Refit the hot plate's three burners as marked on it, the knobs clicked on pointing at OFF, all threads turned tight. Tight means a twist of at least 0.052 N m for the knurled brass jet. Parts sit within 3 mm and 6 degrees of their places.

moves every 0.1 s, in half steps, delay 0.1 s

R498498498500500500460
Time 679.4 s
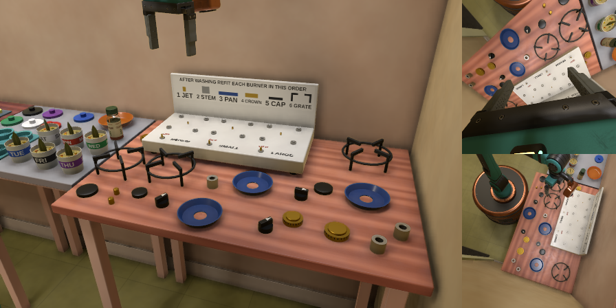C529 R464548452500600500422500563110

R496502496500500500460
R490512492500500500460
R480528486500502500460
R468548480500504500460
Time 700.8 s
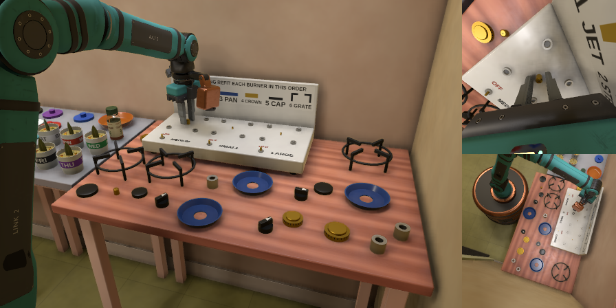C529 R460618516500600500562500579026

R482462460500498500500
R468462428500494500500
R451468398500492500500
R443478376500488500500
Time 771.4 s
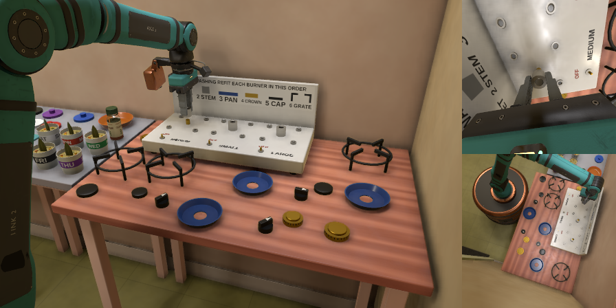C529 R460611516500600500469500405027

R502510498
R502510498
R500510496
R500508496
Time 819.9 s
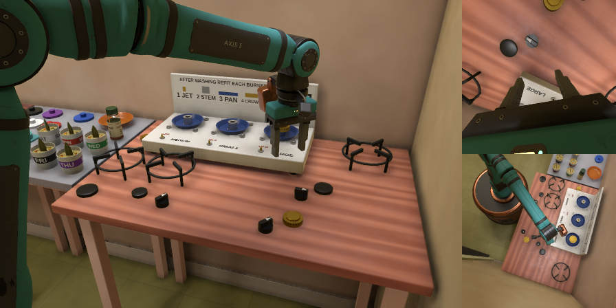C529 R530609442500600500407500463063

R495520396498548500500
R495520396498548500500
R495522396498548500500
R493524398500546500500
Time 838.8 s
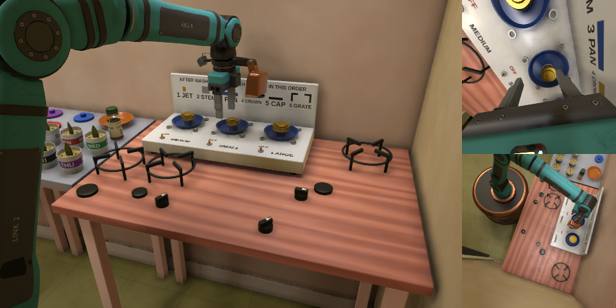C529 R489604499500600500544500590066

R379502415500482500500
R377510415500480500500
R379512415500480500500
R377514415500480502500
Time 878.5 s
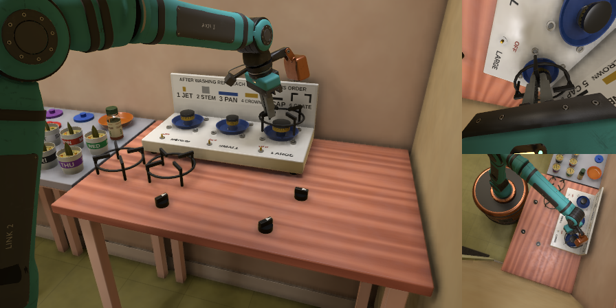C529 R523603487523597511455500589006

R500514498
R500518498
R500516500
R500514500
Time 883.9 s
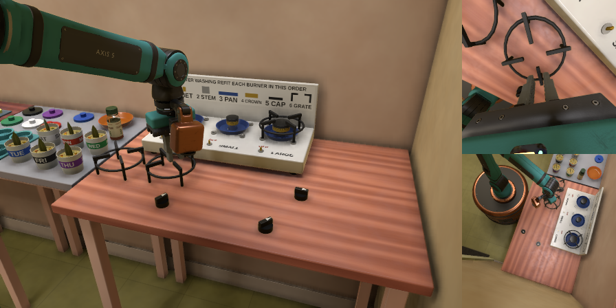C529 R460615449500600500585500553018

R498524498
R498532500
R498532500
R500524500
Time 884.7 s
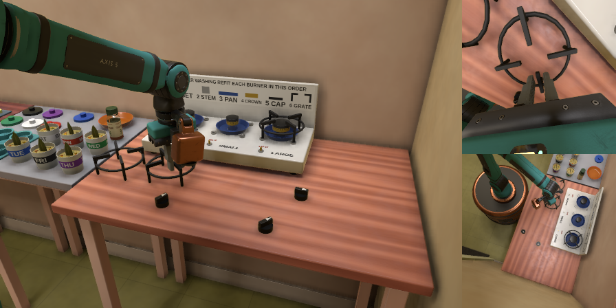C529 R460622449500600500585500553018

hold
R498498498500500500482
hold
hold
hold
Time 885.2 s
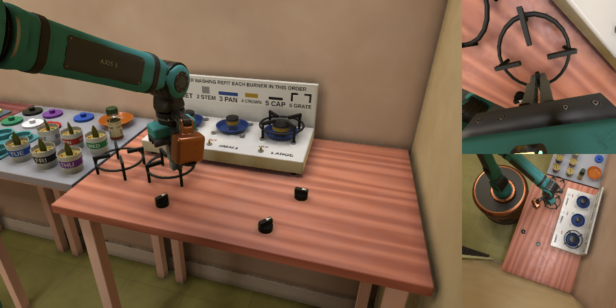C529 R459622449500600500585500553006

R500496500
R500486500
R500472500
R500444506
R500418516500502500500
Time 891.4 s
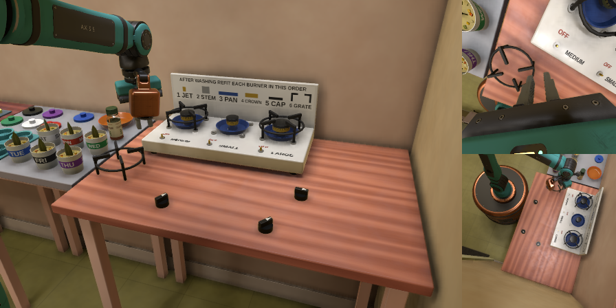C529 R434605473501600500591499542020

R434538422498502500500
R454538446
R470536466
R486528482
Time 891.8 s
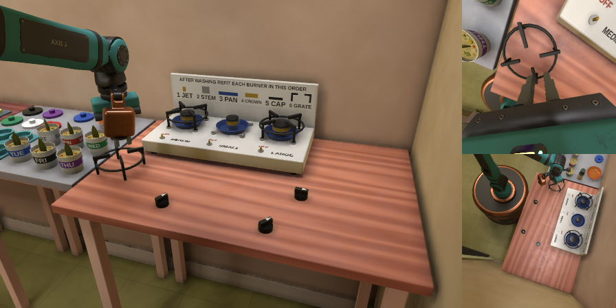C529 R423611460500600500591500540020

R494520492
hold
R500504498
hold
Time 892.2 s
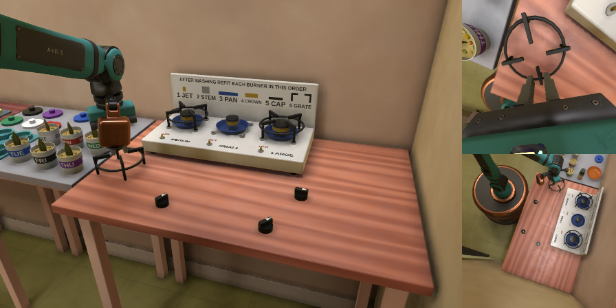C529 R421615458500600499592500540020

hold
hold
R500504500
R498512500
R498524500
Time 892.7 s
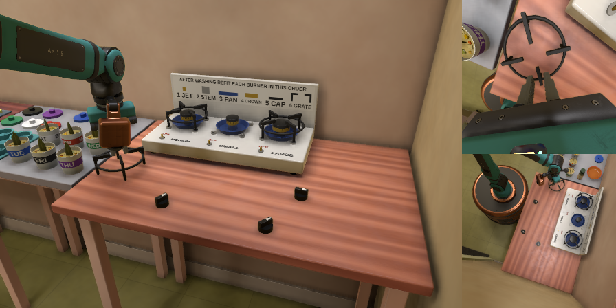C529 R421615458500600499592500540020

R498532498
R500530498
R500524498
R500512498
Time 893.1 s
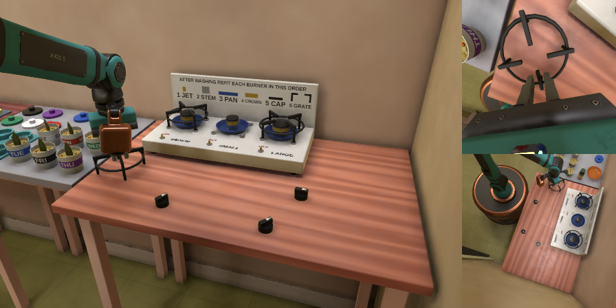C529 R421620459500600499592500540020

R500506498
hold
hold
hold
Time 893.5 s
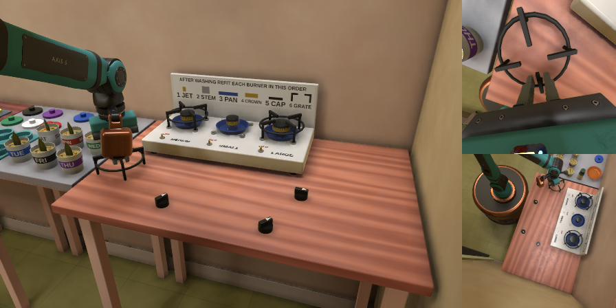C529 R421622458500600499592500540020

R500498498502500500480
hold
hold
hold
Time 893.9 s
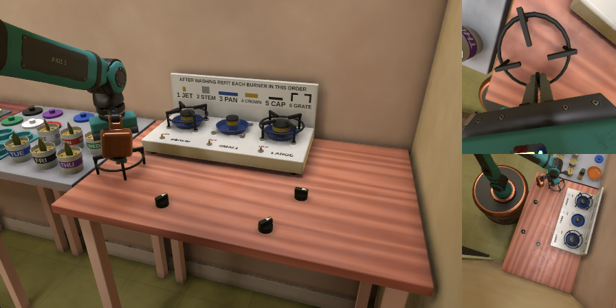C529 R421622459500600500592500540006

R500494498
R500486498
R502470500
R512446504
R528426512
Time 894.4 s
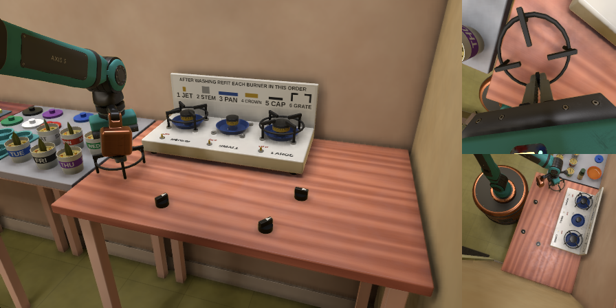C529 R421620459500600500592500540006

R558412524
R586410537500498500500
R608418549
R622428555500498500500
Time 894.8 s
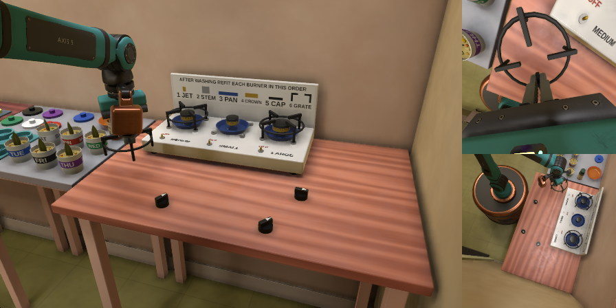C529 R430607463500600500591500541006

R628438559502498500500
R632444559502498500500
R632448559
R634450559500498500500
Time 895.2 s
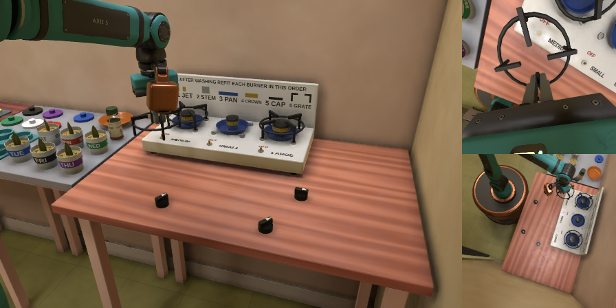C529 R450598472499600500591501542006

R634452559
R634452559500496498500
R634456561
R634464561502496498500
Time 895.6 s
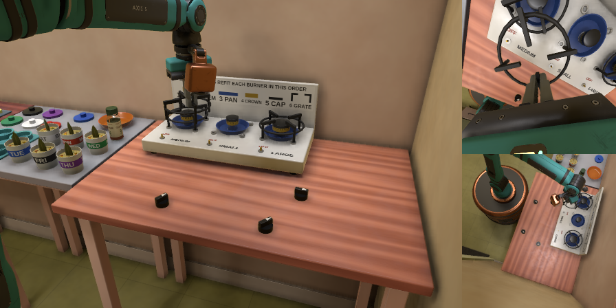C529 R471591482499600499590501543006

R634484561
R628508557502498500500
R604540545
R576564534
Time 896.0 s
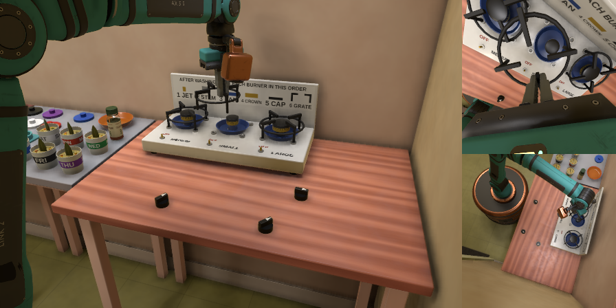C529 R492589491500600499589501545006

R544572518
R522564508
R508546502
R500528500
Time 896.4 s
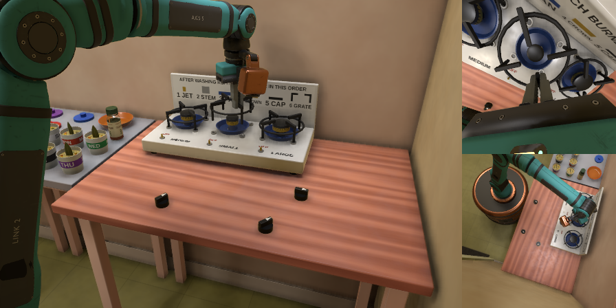C529 R500600495500600500589500545006

hold
hold
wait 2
R500502498
R500508498
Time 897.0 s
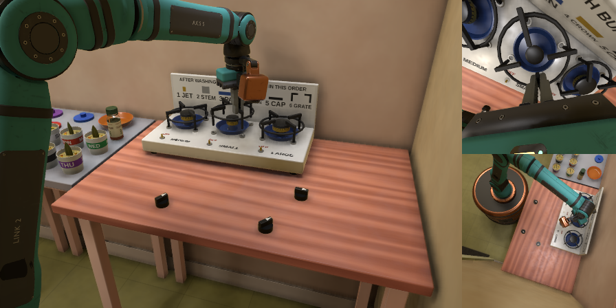C529 R500603495500600500589500545006

R500514498
R498518498
R498516498
R498514500
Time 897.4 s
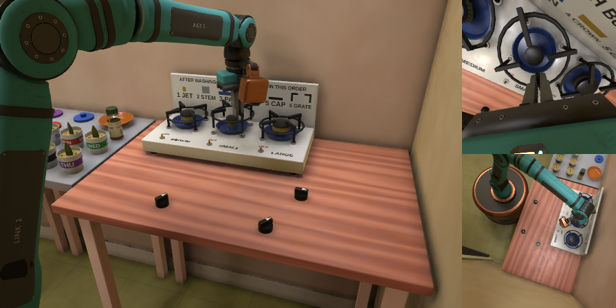C529 R500605495500600500589500545006

R500510500
R500508500
R500506498
R498506498
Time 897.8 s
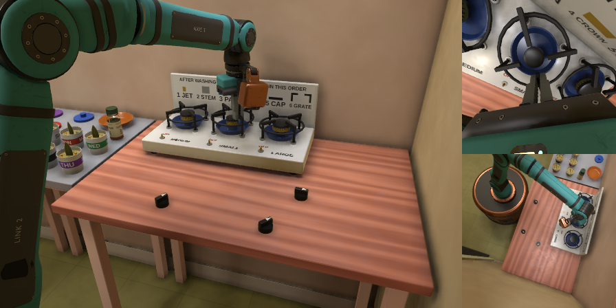C529 R500608495500600500589500545006

R498506498
R498506498
hold
hold
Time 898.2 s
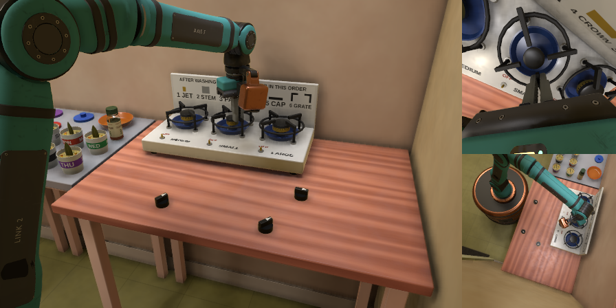C529 R500609495500600500589500545006

hold
R500502498500498500516
hold
hold
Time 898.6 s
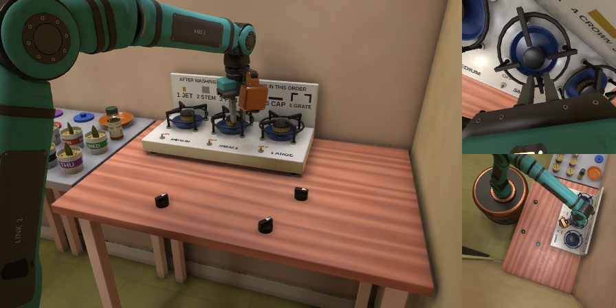C529 R500610495500600499589500545022

hold
R498490498
R498478500
R502460492
R510446480500494500500
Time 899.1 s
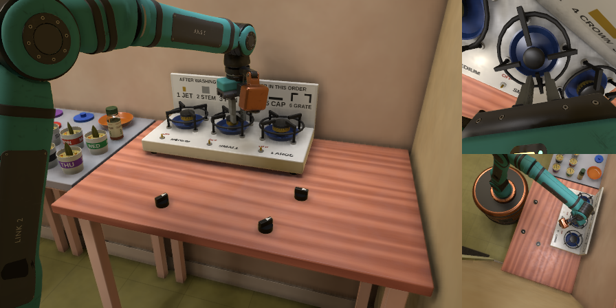C529 R500609495500600499589500546022

R524444456500486500500
R542456428502478500500
R553478402500472500500
R563500388500466500500
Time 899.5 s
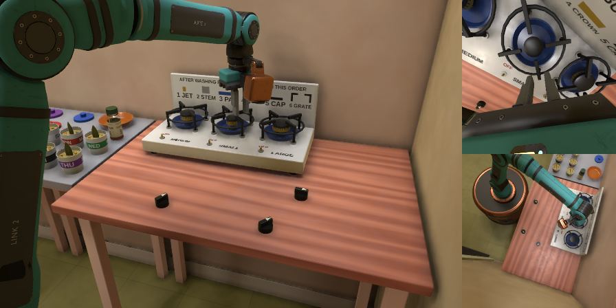C529 R503601490500600500586500550022

R565514382500464500500
R565526382500464500500
R565530382500464500500
R565532382500464498500
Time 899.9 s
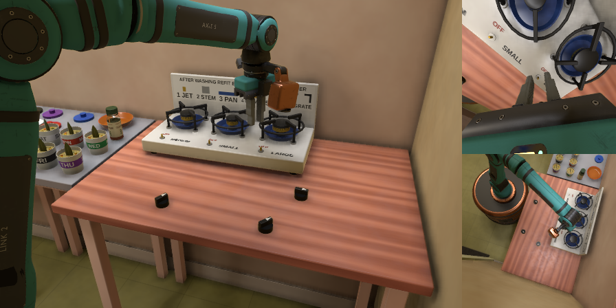C529 R513603473500600500575500566022

R565534382500464498500
R565536382500464498500
R565538382498464500500
R563540384498464500500
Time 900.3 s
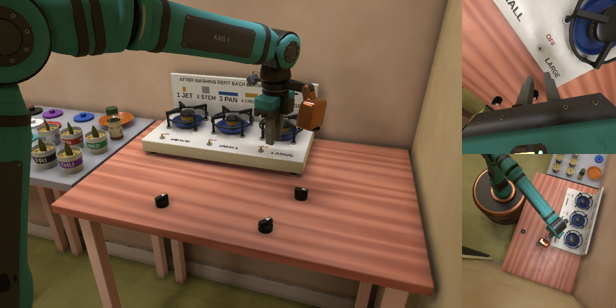C529 R524609454500600501561500579022

R561542392498466498500
R553544404500470498500
R542544424500478498500
R528542448
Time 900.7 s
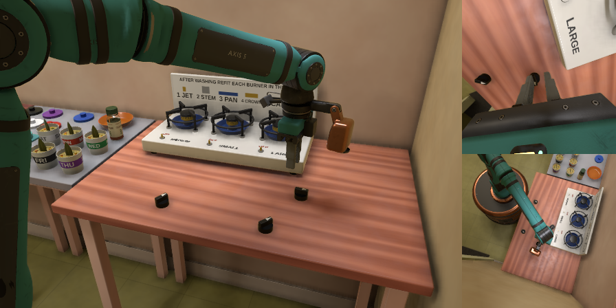C529 R534615437500600500545500589022

R514536470
R506526486
R500516494
hold
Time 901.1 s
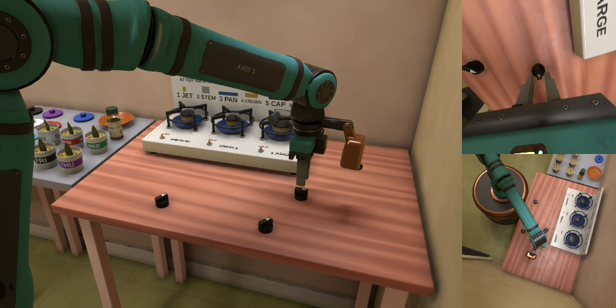C529 R538622430500600500540500592022

R498502500500498500500
hold
hold
hold
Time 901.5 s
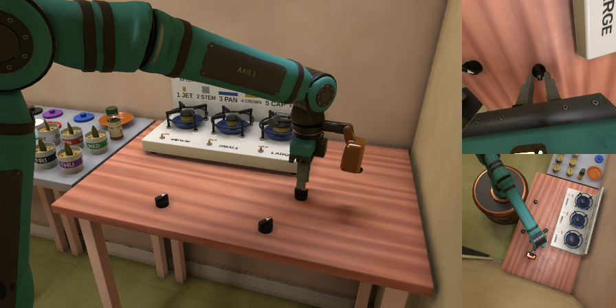C529 R538623430500600500539500592022

hold
hold
R496498500
R496498502
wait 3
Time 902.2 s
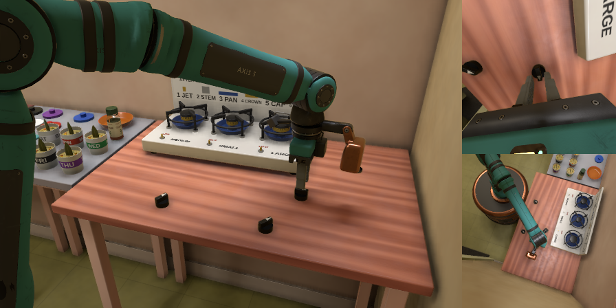C529 R538623430500600500539500592022

hold
R498502498
R496510498
R496522500
R496530500
R498528500
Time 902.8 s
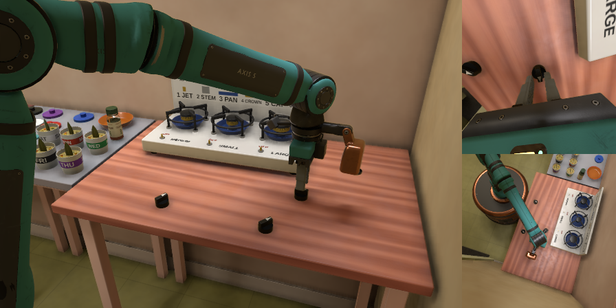C529 R537625430500600500539500592022

R498522500
hold
R498504500
hold
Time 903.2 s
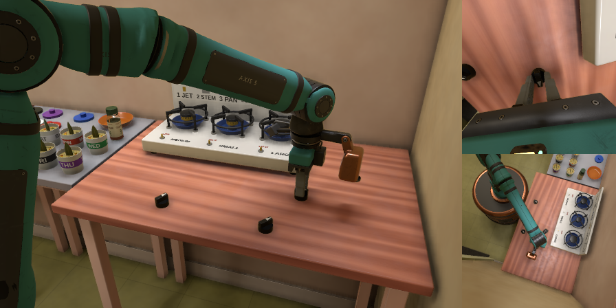C529 R537629430500600500539500592022

hold
R498498500500500500478
hold
hold
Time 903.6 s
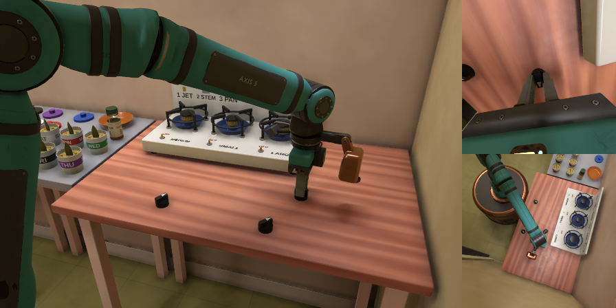C529 R537629430500600500539500592010

hold
R498496500
R498486500
R496474500500498498500
R492460508500486498500
R486450518500470498500
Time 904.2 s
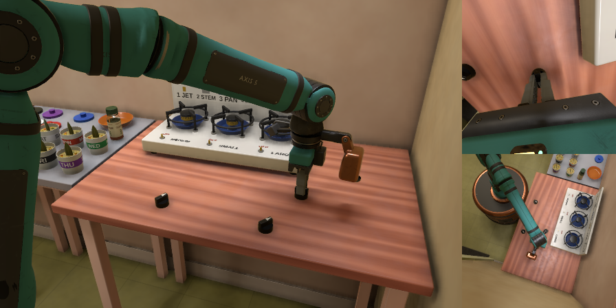C529 R538628430500600500539500592009

R478448532500448500500
R474448540500434500500
R468450546500424500500
R466452550500422500500
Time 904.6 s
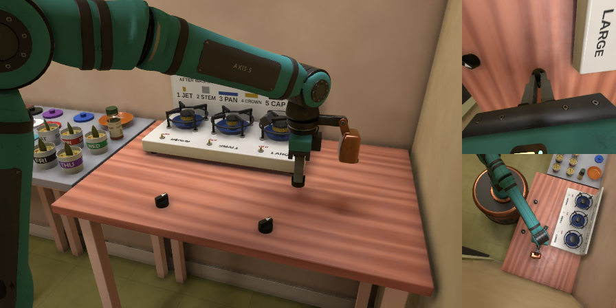C529 R535621434500600500518500598009

R466454550500420500500
R466456552500420500500
R466458552500420500500
R464458554502420500500
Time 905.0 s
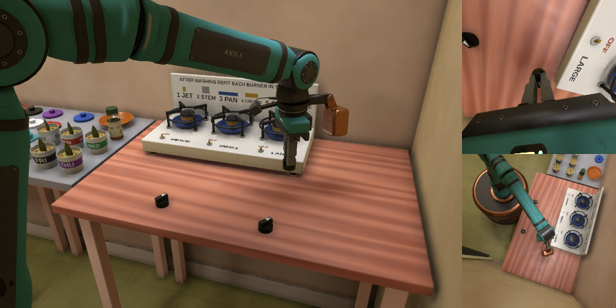C529 R530614442500600500475501597009

R464458554502420500500
R464460554500418502500
R464462554500418502500
R464464554500420500500
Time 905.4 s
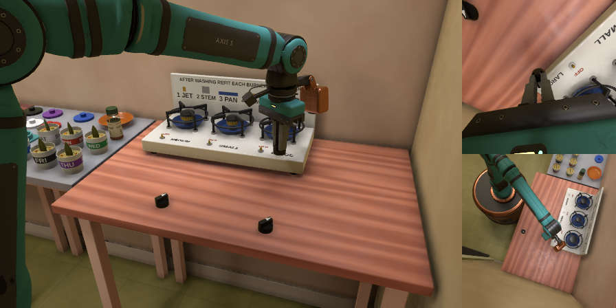C529 R525608450501600500436500577009

R462466554500420500500
R464466554502424500500
R466474552500430500500
R470484546500442502500
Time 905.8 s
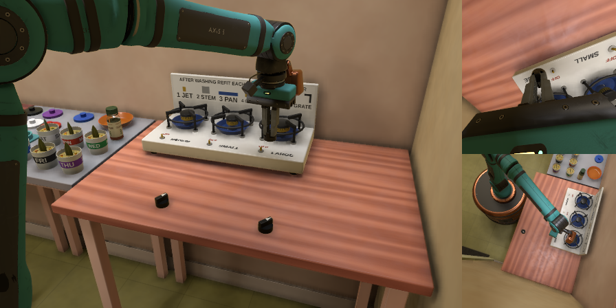C529 R520603459501600500409501542009

R476498536500460500500
R482510524502476500500
R490516514502488500500
R494516506
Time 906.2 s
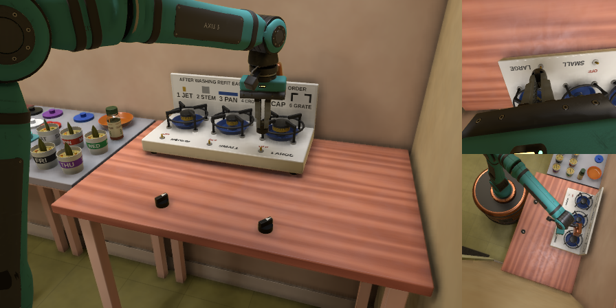C529 R516602466500600500401500516009

R498510502
R498506500
hold
R498500498
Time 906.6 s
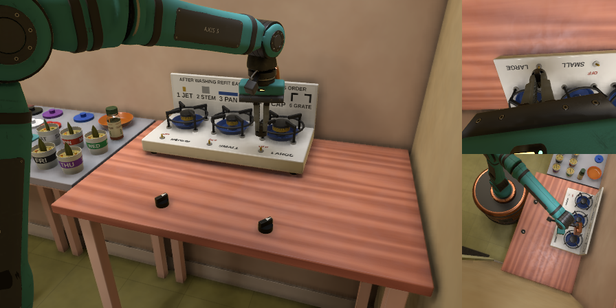C529 R515604467500600500401500514009

hold
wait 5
R500498498
hold
hold
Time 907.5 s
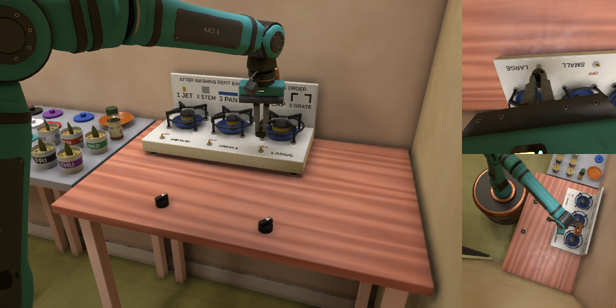C529 R515604466500600500401500514009

R498508500
R498518500
R498530500
R500536500
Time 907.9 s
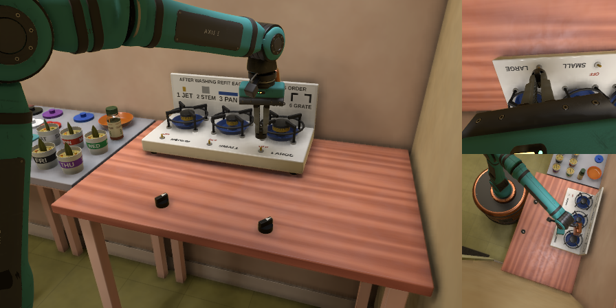C529 R515606467500600500401500514009

R498536498
R498530498
R498522498500506500500
R498514500500510500500
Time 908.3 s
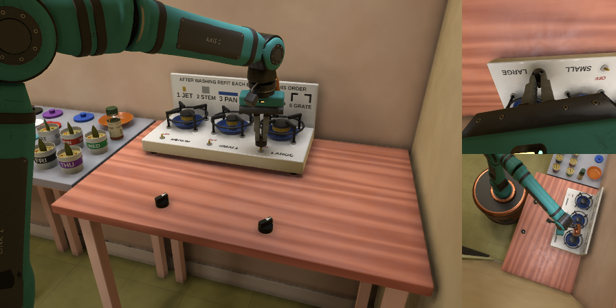C529 R515612467500600500401500514009

R498510500500514500500
R498508500500514500500
R498508498500516500500
R500510498500516500500
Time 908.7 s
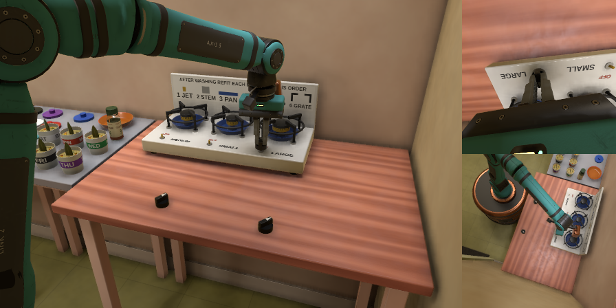C529 R515614467500600500402500521009

R500510498500516500500
R500508500500514500500
R498504500500510500500
hold
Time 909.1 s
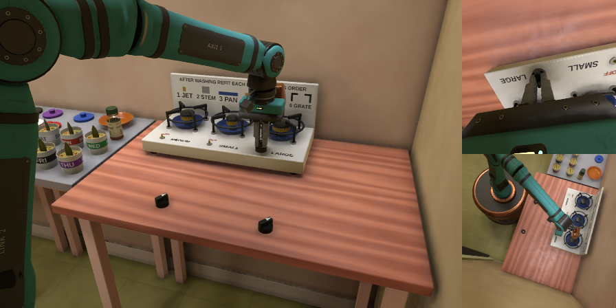C529 R515616467500600500404500529009

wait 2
R498508498
R498516498
R498524498
R498532498
